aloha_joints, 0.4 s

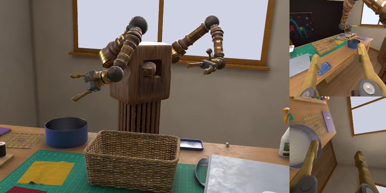R joints 130 -5 -39 108 143 62 74, 265 -550 1124, -70 -62 -35, -56 18 81, 100. L joints 145 28 9 120 71 -64 39, 417 84 1191, 9 -99 -7, -98 -10 18, 100. Torso joints 454. Camera 1472 -1055 1414, -77 58 -25, 59 80 3
[2.531, 0.489, 0.152, 2.095, 1.247, -1.109, 0.689, 1.00, 2.261, -0.081, -0.685, 1.883, 2.499, 1.087, 1.290, 1.00, 0.454]

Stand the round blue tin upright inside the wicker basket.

[2.531, 0.489, 0.152, 2.095, 1.247, -1.108, 0.689, 1.00, 2.319, -0.081, -0.655, 2.014, 2.464, 0.694, 1.438, 1.00, 0.454]
